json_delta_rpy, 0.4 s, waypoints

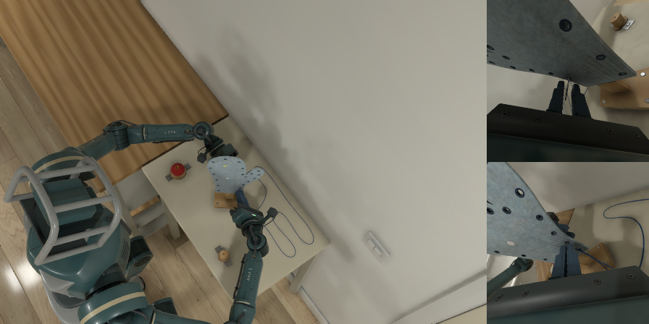R 532 4 121, 19 94 -29, 62 -34 -70, 2. L 555 49 120, 20 -93 -30, -36 21 -91, 15. Base. Camera 205 -553 1754, 22 36 -91, 89 -45 3

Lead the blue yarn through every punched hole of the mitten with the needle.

{"right": {"position": {"x": -0.1, "y": 0.6, "z": -0.4}, "rotation": {"roll": -0.1, "pitch": 0.5, "yaw": 0.0}, "grip": 0.00}, "left": {"position": {"x": 0.0, "y": 0.0, "z": 2.0}, "rotation": {"roll": 0.5, "pitch": 0.2, "yaw": 0.1}, "grip": 0.00}, "base": {"forward": 0.2, "left": 0.1, "turn_left": 0.0}}
